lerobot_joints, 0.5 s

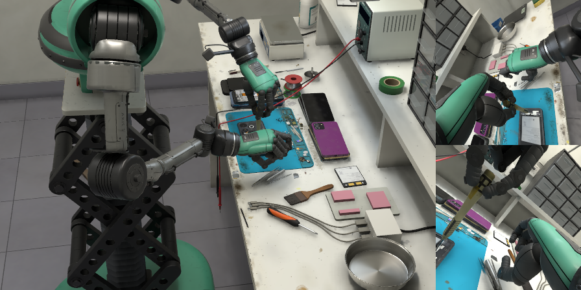R joints -7 32 -49 108 112 50 -86, 398 -94 815, 62 1 -79, 79 2 62, 16, tips 17 25 106, 17 68 107, 6 44 74, -10 41 66, -21 39 60. L joints 42 46 -71 122 41 -54 14, 354 11 893, 4 -1 -100, -52 85 -2, 5, tips 15 -37 124, 24 -57 125, 7 -58 124, -10 -43 56, -22 -42 51. Torso joints 341. Base. Camera 75 -1509 1888, 9 81 -58, 99 -12 -1
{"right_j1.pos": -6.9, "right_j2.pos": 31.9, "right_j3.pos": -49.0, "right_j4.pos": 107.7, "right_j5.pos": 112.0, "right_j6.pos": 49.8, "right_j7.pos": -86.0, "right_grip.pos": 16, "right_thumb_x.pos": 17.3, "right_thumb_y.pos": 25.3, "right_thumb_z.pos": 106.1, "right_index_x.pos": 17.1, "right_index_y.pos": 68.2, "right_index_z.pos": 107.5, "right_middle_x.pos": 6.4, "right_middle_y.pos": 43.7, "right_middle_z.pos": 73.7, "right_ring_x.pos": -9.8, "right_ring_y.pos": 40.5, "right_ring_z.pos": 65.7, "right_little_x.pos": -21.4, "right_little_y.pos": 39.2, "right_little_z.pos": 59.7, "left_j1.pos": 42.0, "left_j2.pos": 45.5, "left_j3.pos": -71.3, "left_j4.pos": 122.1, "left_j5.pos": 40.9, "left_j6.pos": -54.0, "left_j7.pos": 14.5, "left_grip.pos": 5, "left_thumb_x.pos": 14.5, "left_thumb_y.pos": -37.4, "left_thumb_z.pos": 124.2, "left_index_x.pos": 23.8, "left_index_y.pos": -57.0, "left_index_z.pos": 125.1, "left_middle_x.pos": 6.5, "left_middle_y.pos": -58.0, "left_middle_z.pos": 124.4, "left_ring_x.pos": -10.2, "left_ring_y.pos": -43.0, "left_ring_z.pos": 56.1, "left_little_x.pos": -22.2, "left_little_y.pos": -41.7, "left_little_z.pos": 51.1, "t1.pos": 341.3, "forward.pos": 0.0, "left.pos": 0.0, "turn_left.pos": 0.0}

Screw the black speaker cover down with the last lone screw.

{"right_j1.pos": -6.9, "right_j2.pos": 31.9, "right_j3.pos": -49.0, "right_j4.pos": 107.9, "right_j5.pos": 112.2, "right_j6.pos": 49.8, "right_j7.pos": -86.3, "right_grip.pos": 16, "right_thumb_x.pos": 17.4, "right_thumb_y.pos": 24.8, "right_thumb_z.pos": 106.7, "right_index_x.pos": 17.3, "right_index_y.pos": 68.3, "right_index_z.pos": 107.9, "right_middle_x.pos": 6.4, "right_middle_y.pos": 43.7, "right_middle_z.pos": 73.8, "right_ring_x.pos": -9.8, "right_ring_y.pos": 40.6, "right_ring_z.pos": 65.9, "right_little_x.pos": -21.3, "right_little_y.pos": 39.4, "right_little_z.pos": 59.5, "left_j1.pos": 28.7, "left_j2.pos": 26.6, "left_j3.pos": -67.9, "left_j4.pos": 122.6, "left_j5.pos": -2.1, "left_j6.pos": -93.9, "left_j7.pos": 67.1, "left_grip.pos": 0, "left_thumb_x.pos": 15.6, "left_thumb_y.pos": -46.5, "left_thumb_z.pos": 121.0, "left_index_x.pos": 21.8, "left_index_y.pos": -51.0, "left_index_z.pos": 123.1, "left_middle_x.pos": 6.5, "left_middle_y.pos": -54.0, "left_middle_z.pos": 123.4, "left_ring_x.pos": -10.3, "left_ring_y.pos": -43.2, "left_ring_z.pos": 56.0, "left_little_x.pos": -21.6, "left_little_y.pos": -41.9, "left_little_z.pos": 51.8, "t1.pos": 339.8, "forward.pos": -0.2, "left.pos": 0.0, "turn_left.pos": 0.0}
